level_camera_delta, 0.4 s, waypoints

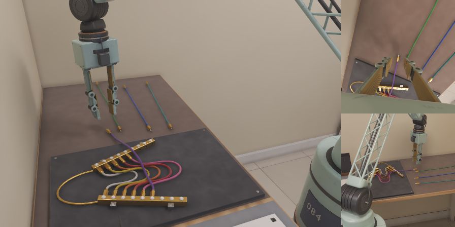R -220 459 849, 5 100 -6, 79 0 62, 46. Base. Camera 547, 1 48 88, 100 -2 0

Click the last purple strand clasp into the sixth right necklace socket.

R512548486494503495476 B500500500
